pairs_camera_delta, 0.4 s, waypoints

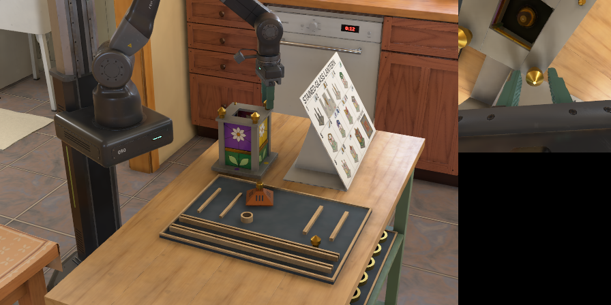R 115 -151 1966, 1 89 46, -23 -44 87, 37. Base. Camera 958, -1 -89 -46

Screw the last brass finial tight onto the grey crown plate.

position x=-3 y=-27 z=-33 rotation rx=-0.1 ry=-6.7 rz=-3.3 grip=+5 | base forward=+0 left=+0 turn_left=+0.0
